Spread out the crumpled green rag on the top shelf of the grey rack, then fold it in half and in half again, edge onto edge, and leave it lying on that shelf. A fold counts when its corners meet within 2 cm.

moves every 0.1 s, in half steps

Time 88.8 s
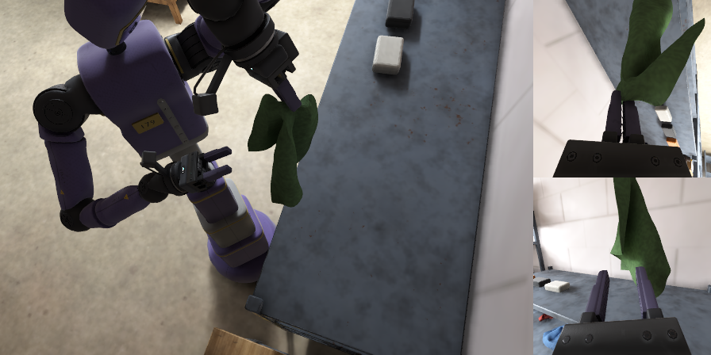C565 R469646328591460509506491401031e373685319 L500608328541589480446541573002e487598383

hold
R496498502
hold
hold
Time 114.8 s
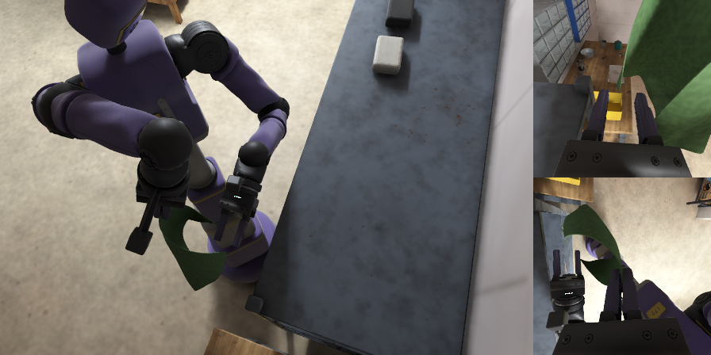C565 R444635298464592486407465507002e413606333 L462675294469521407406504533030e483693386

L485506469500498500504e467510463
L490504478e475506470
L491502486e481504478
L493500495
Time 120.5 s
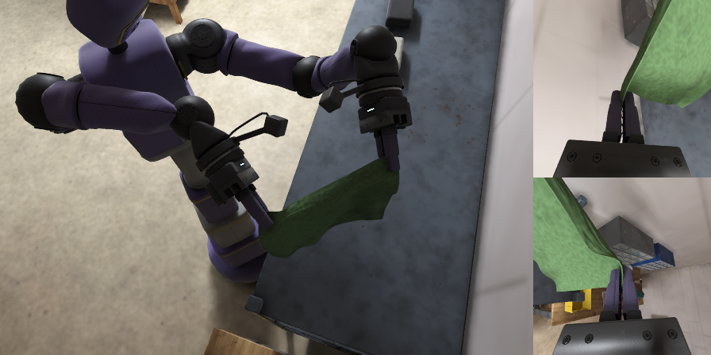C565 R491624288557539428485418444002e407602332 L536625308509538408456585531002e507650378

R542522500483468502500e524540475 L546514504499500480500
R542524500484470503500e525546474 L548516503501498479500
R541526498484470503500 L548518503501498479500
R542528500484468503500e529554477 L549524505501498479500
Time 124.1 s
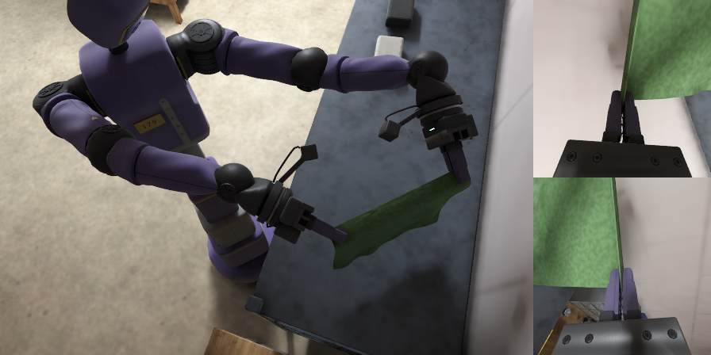C565 R517638286587527459514406469002e421626325 L565638307522534409486594532002e507642376

hold
hold
hold
hold
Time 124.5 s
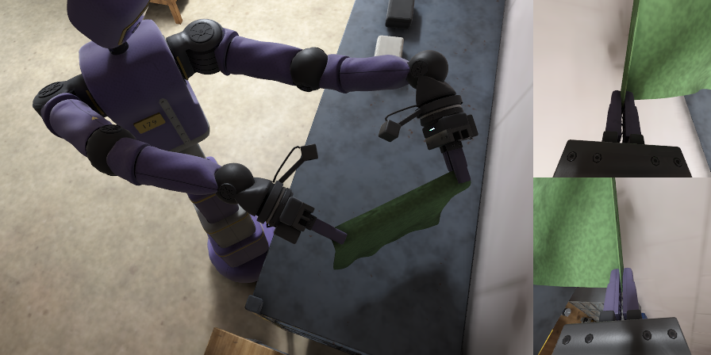C565 R517638286587527459514406469002e421626325 L565638307522534409486594532002e507642376

hold
hold
hold
hold
hold
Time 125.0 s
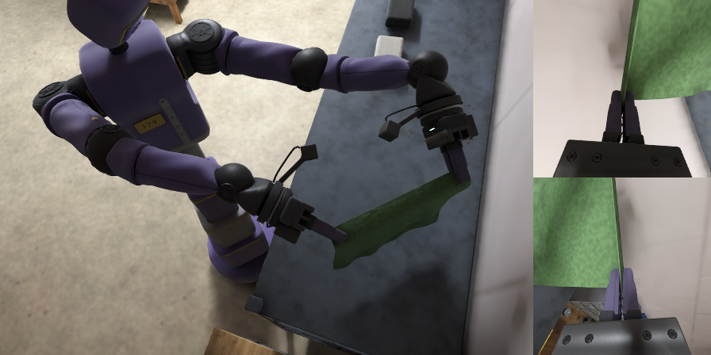C565 R517638286587527459514406469002e421626325 L565638307522534409486594532002e507642376

hold
hold
hold
hold
R481508507e499512494 L486508509
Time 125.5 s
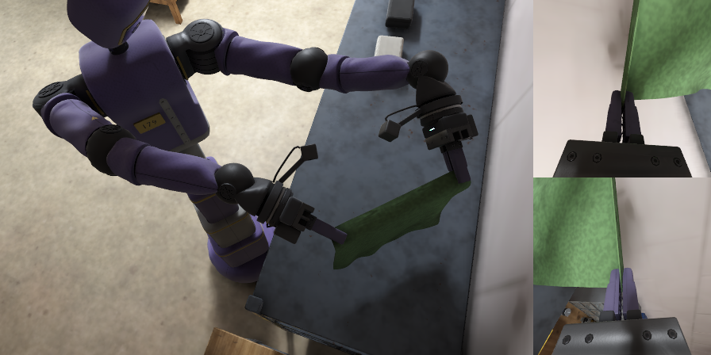C565 R517638286587527459514406469002e421626325 L565638307522534409486594532002e507642376

R477520509e494510487 L485520514
R473538517501504502500e485506483 L481536525500498500500
R467552533504504503500 L473550537503498501500
R462562549511502504500 L468560553506500504500
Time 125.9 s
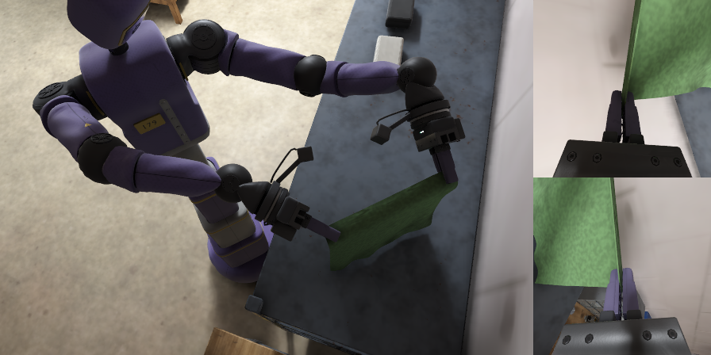C565 R515644288586528458515406468002e417626321 L563644310522534409486594532002e508654382

R459570557517502507500 L464566564509500505500
R460574559520502510500 L464570564513500505500
R461576558523502511500 L466572563517500507500
R461574558523504511500 L466570563515500508500
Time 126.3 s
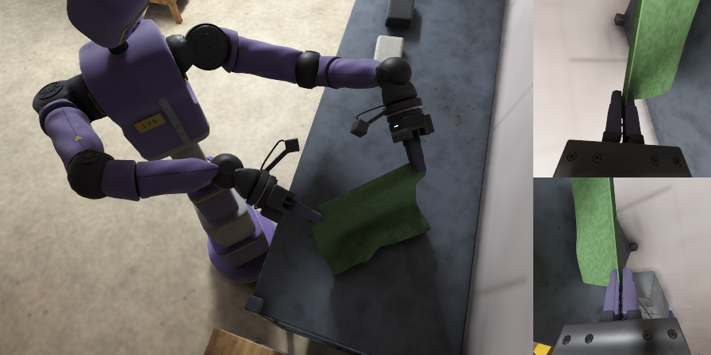C565 R509659301585537462519412457002e412631316 L557659323521542412483590539002e507666398

R462572560523504511500e500520496 L464568564515500508500
R461568563520502510500 L463564566514500506500
R459566566520502510500 L462560569514500506500
R460566568520502510500 L461558572514500506500
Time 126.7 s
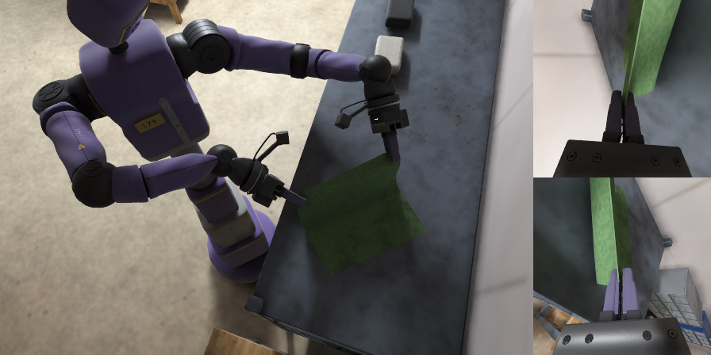C565 R503675316582548469525421444002e411636314 L551674337519552417478585548002e501674411

R459564566518502509500 L462556569514500506500
R460562566518502509500 L463556566513500505500
R464560559516502510500e515530508 L466554563511500504500
R469550550512502507500 L470546554509500505500
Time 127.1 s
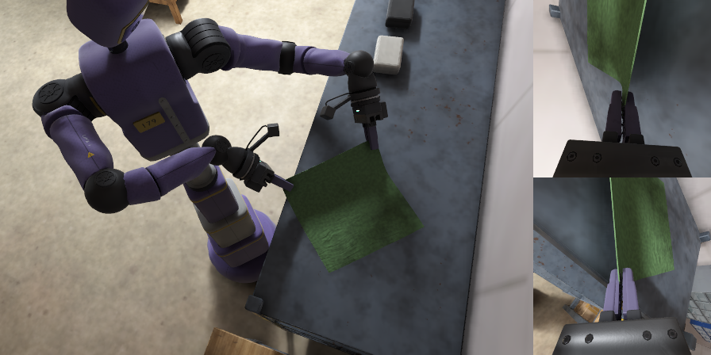C565 R495690332578558477530432433002e413644314 L543688353516561422475579556002e493681421

R473540542 L476536543
R479526526504502503500 L482524531
R486516511 L486512518
R489508505 L491504509
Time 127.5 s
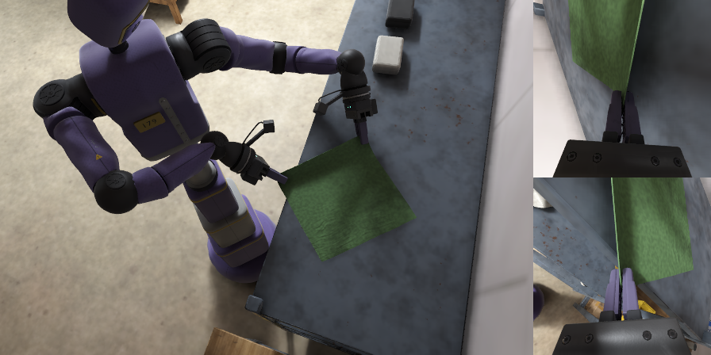C565 R492696339577560479531435430002e414649315 L540694360515562423474577558002e488685424

R491502500498502501513 L495500503503498501513
hold
R495500498501502502500 L495496503500500500500
hold
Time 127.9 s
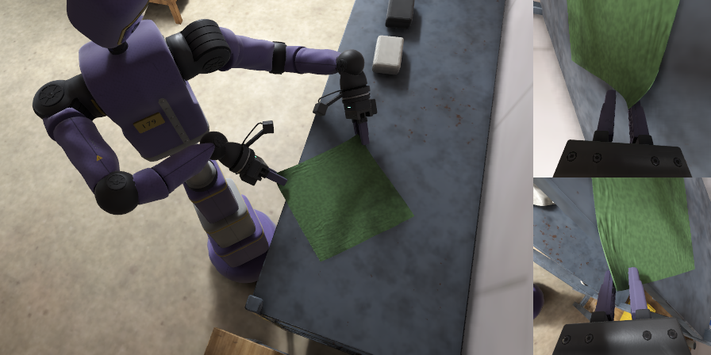C565 R491697338577560479531435430015e414649315 L540694360516563424473577558014e488684424

hold
R493496503 L495498507
R487496506 L493496512
R475494508 L491494522
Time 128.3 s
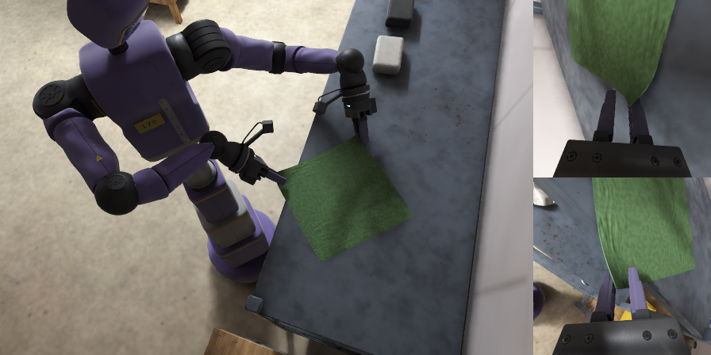C565 R491697339577560478531436430015e414649315 L540694361516563424473577558015e487685425

R464492508 L488490530
R458490509 L486488536
R458490509 L484490536
R467492509 L488490530
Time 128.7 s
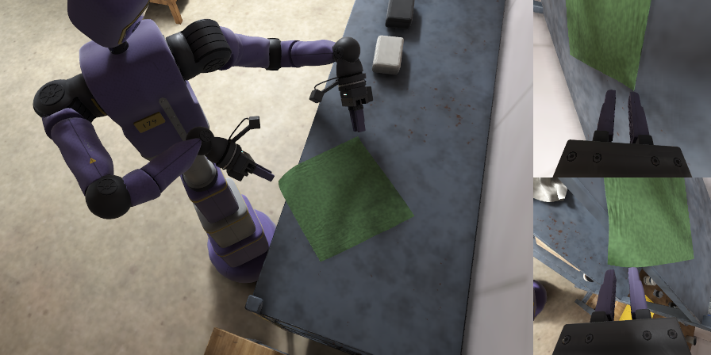C565 R483695341577560479531435430015e410648312 L538692369516563424473577558015e484685428

R477496507 L492492521
R487498504 L496496511
hold
L496500502
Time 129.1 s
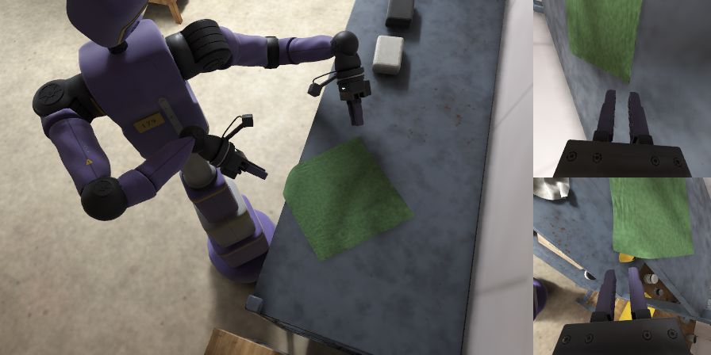C565 R480695342577560478531435430015e409648312 L538691371516563424473577558015e483685429

hold
hold
hold
R496496502
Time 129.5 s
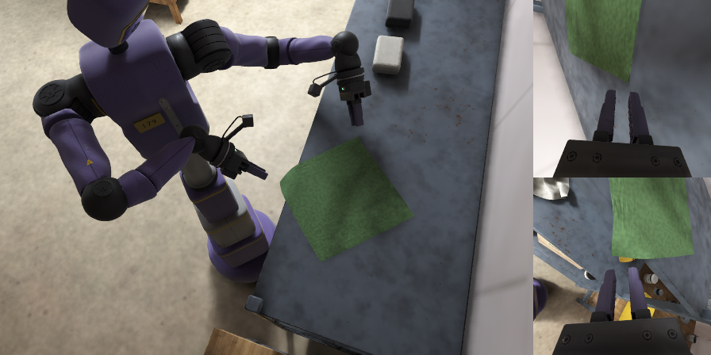C565 R480695342577560478531436430015e409648312 L538692371516563424473577558015e483685429

R500496500 L494496501
hold
R496498500
hold
hold
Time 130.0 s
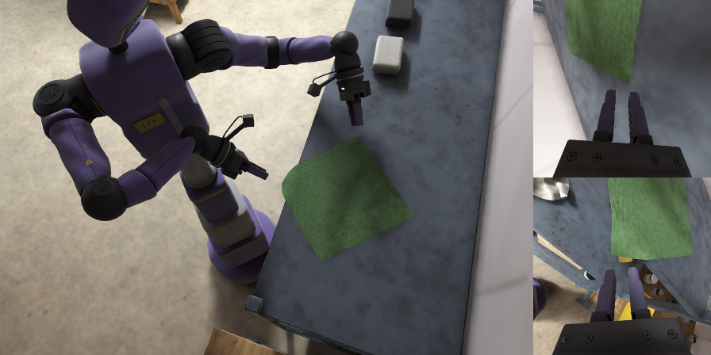C565 R480694342577560478531436430015e409648312 L537691371516563424473577558015e483685429

R494498496498496501500 L493490495504502503500
R491498491495490503505 L488482488510502506517
R486500485491482504500e487472491 L478478473516502515500
R483500479488474508510e479464488 L468476456523502520520e527478496
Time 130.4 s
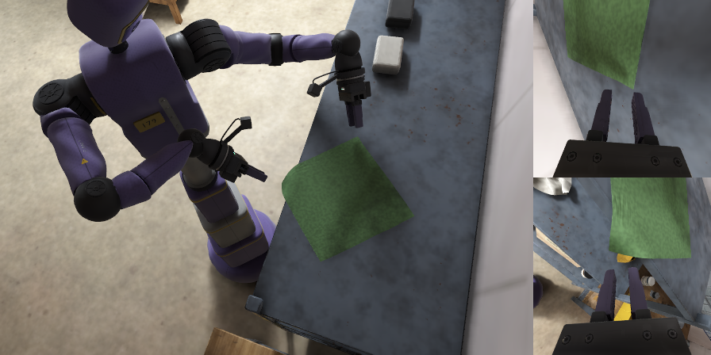C565 R479694340577561482538434435018e406645310 L535689368510569429469571564030e488681429

R481500474485470510500e474464488 L455484439526504521500e554448483
R477500471485470510504 L446494428526506523505
R478500473485470511500e471468490 L440502427527504525500
R481500474486470509504e474476492 L439504429525504524504
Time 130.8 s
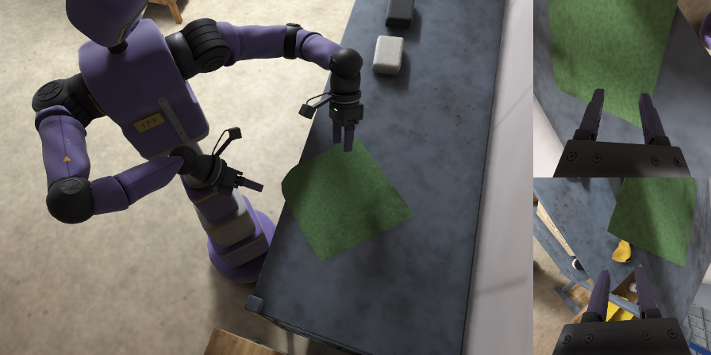C565 R476694333575566493556431454029e399637307 L525687352495583445461549578041e500669423

R482500477489474505500e480480496 L447504441521504521500
R484500481491478504500e485486496 L459502455517502516500e534456450
R485500483493482503507e488488497 L465502464516500515504e518506436
R486502471495482498500e477500493 L454502451518502518500e509538407
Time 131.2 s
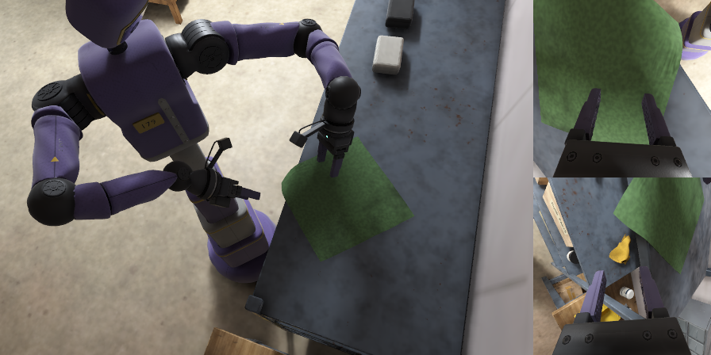C565 R473695328573568501565430470040e394634306 L516689341483589459457531585049e507660413

R485506454499478489508e461516488 L444502434522504523500
R482508440505476482500e459522489 L440502425524506522500
R482508431508478476507 L440504427523506520505
R484508434507480472500 L453510447519504516500
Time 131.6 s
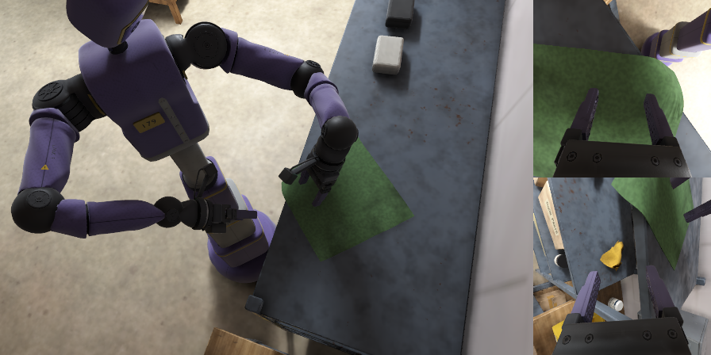C565 R470697315580558516560423479055e385638304 L504690325466591477457507590054e505667387

R486508443504484471506 L471516472511502510500e488498452
R488508452498492472500 L488522493
R488510457491502471500 L495526503
R489512459486508471500 L499520498498494501500
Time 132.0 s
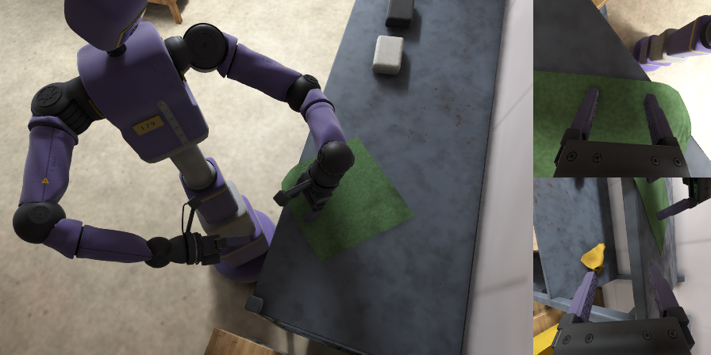C565 R468699302589540520543411484061e379648303 L500695320462591482457500590054e504668382

R486512458484510472507 L500512487500486500500
R487510464489510477500 L501506471500478500500
R490508474493508486500 L503504456500470500500
R496504487497504493500 L506504448499466498500
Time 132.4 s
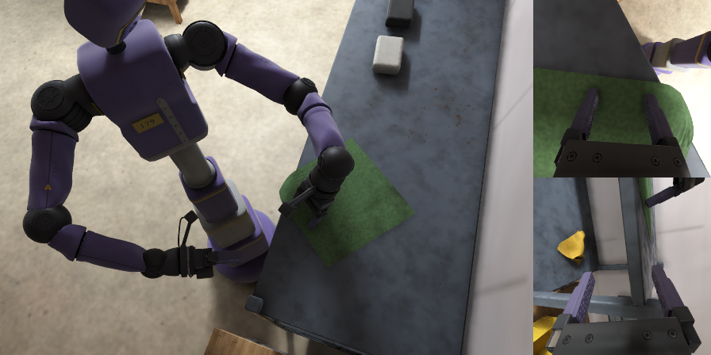C565 R466701295596527512528404490068e375659305 L501697316464591477446500584054e502668378

L508504447499464498500
L510504451500462500500
L509504454500462500500
R497498504 L504504454499462498500
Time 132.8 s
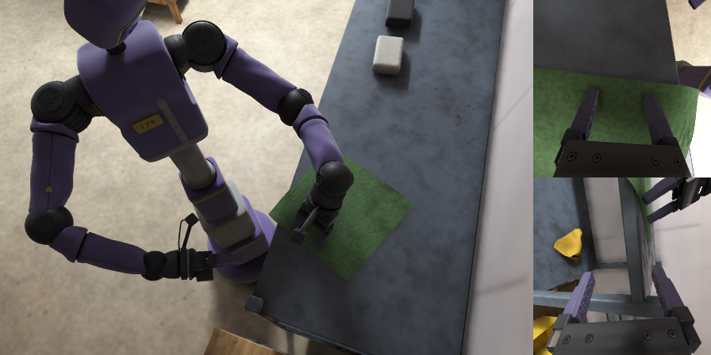C565 R466702293596525511526404491068e375660305 L504697303473591468423499564054e499667370

L504504454499462498500
L504504454499464498500
L503504454499466498500
L502504463500472500500
